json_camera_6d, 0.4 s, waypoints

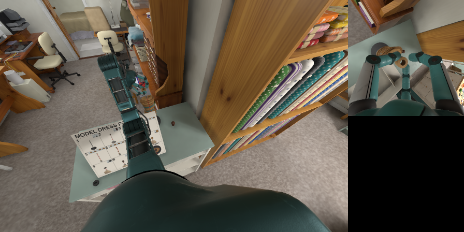R -168 -158 660, 53 23 82, 76 30 -58, 23, tips 0 -22 152, 14 8 149, -19 11 151. Base. Head -24 52. Camera 1543, 0 -61 -79
{"arm": {"position": [-0.168, -0.158, 0.660], "rotation": [0.375, -0.927, 0.019, 0.760, 0.295, -0.579], "gripper": 0.023, "thumb": [0.000, -0.022, 0.152], "index": [0.014, 0.008, 0.149], "middle": [-0.019, 0.011, 0.151]}, "base": [0.000, 0.000, 0.000], "head": [-0.421, 0.910]}

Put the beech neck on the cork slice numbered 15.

{"arm": {"position": [-0.164, -0.161, 0.667], "rotation": [0.374, -0.927, 0.017, 0.761, 0.296, -0.577], "gripper": 0.009, "thumb": [0.000, -0.019, 0.150], "index": [0.014, 0.008, 0.149], "middle": [-0.014, 0.008, 0.149]}, "base": [0.000, 0.000, 0.000], "head": [-0.421, 0.910]}
